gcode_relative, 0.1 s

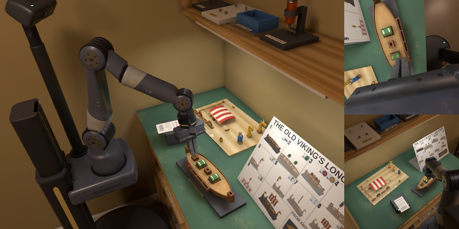R 386 -232 152, 2 -16 -99, -99 -12 -1, 4. Base. Camera 97 -1007 891, 23 80 -56, 93 -35 -12

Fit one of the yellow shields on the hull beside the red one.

G91 G1 X-4.6 Y-7.6 Z-9.2 A0.0 B0.0 C0.0 S3.8
